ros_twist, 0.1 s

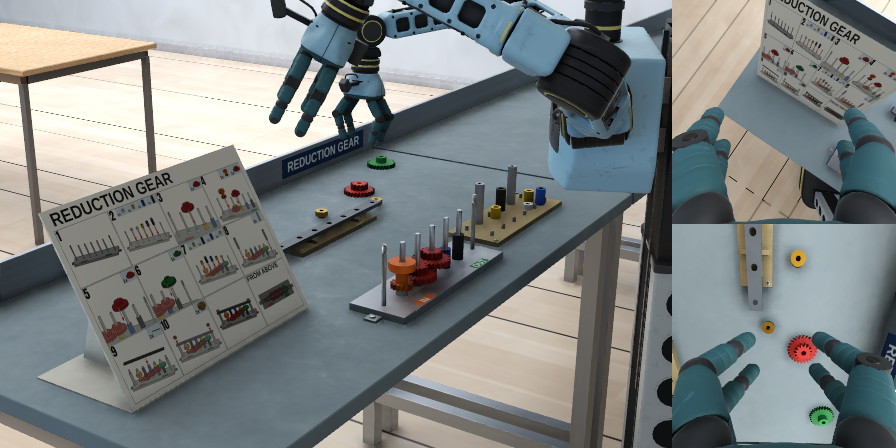R 506 -341 156, 3 8 -100, 92 -38 0, 54, tips 19 -35 131, 19 35 131, -19 35 131, -19 -34 131. L 487 465 402, 47 6 -88, 13 -99 0, 112, tips 19 66 131, 19 -66 131, -19 -66 131, -19 66 131. Base. Camera 204 1826 733, 15 -93 -34, -99 -16 0

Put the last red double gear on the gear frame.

right_twist: {linear: {x: 0.038, y: -0.111, z: -0.076}, angular: {x: -0.09, y: 0.04, z: -0.08}}
right_gripper: {position: 0.054}
right_thumb: {thumb_x: 0.000, thumb_y: 0.000, thumb_z: 0.000}
right_index: {index_x: 0.000, index_y: 0.000, index_z: 0.000}
right_middle: {middle_x: 0.000, middle_y: 0.000, middle_z: 0.000}
right_ring: {ring_x: 0.000, ring_y: 0.000, ring_z: 0.000}
left_twist: {linear: {x: 0.000, y: 0.000, z: 0.000}, angular: {x: 0.00, y: 0.00, z: 0.00}}
left_gripper: {position: 0.112}
left_thumb: {thumb_x: 0.000, thumb_y: 0.000, thumb_z: 0.000}
left_index: {index_x: 0.000, index_y: 0.000, index_z: 0.000}
left_middle: {middle_x: 0.000, middle_y: 0.000, middle_z: 0.000}
left_ring: {ring_x: 0.000, ring_y: 0.000, ring_z: 0.000}
cmd_vel: {linear: {x: 0.000, y: 0.000}, angular: {z: 0.00}}
